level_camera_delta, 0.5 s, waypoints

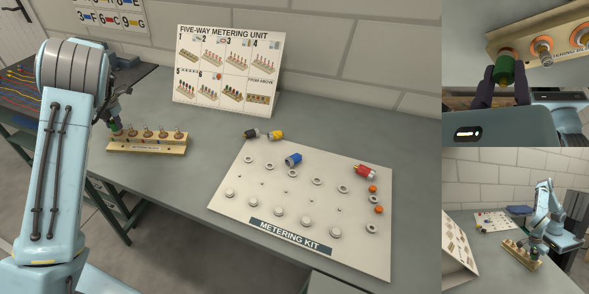R -377 521 650, 0 100 2, 97 0 -22, 29. Base. Camera 599, -4 70 71, 100 5 0

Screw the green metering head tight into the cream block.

R489501490500616502492 B500500500
